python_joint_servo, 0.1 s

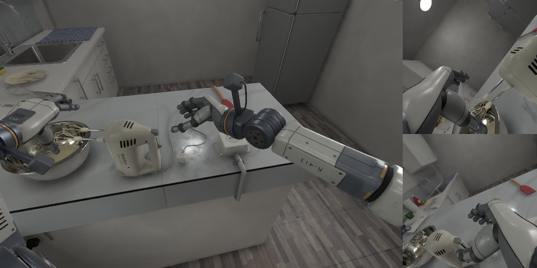R joints 84 3 -87 78 -104 19 -98, 451 274 220, -32 85 -41, 93 37 3, 71, tips 15 4 124, 21 89 125, 4 90 126, -13 89 122, -28 92 108. L joints -7 29 76 131 53 -83 -23, 298 516 208, 47 39 -79, -80 -18 -57, 96, tips 15 12 123, 21 -106 124, 4 -106 125, -13 -107 122, -28 -104 102. Torso joints 607. Camera 115 39 508, 68 35 -65, 46 -89 0
right.servo_j([1.469, 0.057, -1.524, 1.355, -1.814, 0.339, -1.717])
right.gripper.move(0.071)
right.move_thumb(0.015, 0.004, 0.124)
right.move_index(0.021, 0.089, 0.125)
right.move_middle(0.004, 0.090, 0.126)
right.move_ring(-0.013, 0.089, 0.122)
right.move_little(-0.028, 0.092, 0.108)
left.servo_j([-0.120, 0.499, 1.319, 2.290, 0.917, -1.440, -0.404])
left.gripper.move(0.096)
left.move_thumb(0.015, 0.012, 0.123)
left.move_index(0.021, -0.106, 0.124)
left.move_middle(0.004, -0.106, 0.125)
left.move_ring(-0.013, -0.107, 0.122)
left.move_little(-0.028, -0.104, 0.102)
torso.move(0.607)

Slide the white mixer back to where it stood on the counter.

right.servo_j([1.490, 0.115, -1.508, 1.385, -1.705, 0.356, -1.810])
right.move_thumb(0.015, 0.003, 0.124)
right.move_ring(-0.013, 0.090, 0.122)
left.servo_j([-0.089, 0.705, 1.215, 2.256, 0.872, -1.631, -0.155])
left.move_thumb(0.015, 0.012, 0.124)
left.move_index(0.021, -0.105, 0.124)
left.move_little(-0.028, -0.105, 0.102)
